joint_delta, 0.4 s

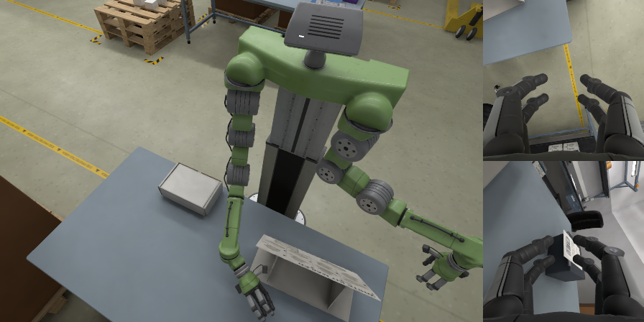R joints -21 7 18 53 96 -47 -56, 579 171 892, 45 86 -23, 47 -1 88, 29, tips 19 -23 146, 18 23 146, -18 23 147, -18 -23 147. L joints 74 -6 78 35 51 -136 -39, 205 640 970, 0 0 -100, -96 27 0, 50, tips 19 33 147, 18 -33 147, -18 -33 147, -18 33 147. Torso joints 768. Base. Camera 734 117 1959, -54 -26 -80, -46 89 2

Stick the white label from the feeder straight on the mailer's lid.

R483532479475511526475501t500500500i500500500m500500499r500500499 L499502498499499501500499i500500500m500501499r500500500 B500500500
